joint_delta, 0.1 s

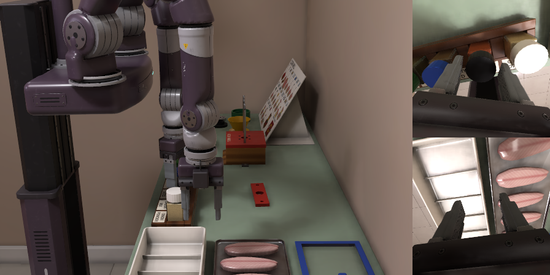R joints 29 28 59 92 6 2 54, 297 -323 141, -1 1 -100, 100 2 -1, 58. L joints -57 39 54 87 -45 0 -103, 222 -57 113, 0 0 -100, -43 -90 -1, 58. Torso joints 901. Base. Camera 356 -1360 649, -4 95 -31, 100 3 -3

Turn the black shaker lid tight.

R500502503496502499498500 L504497430575514499484500 T501 B500500500
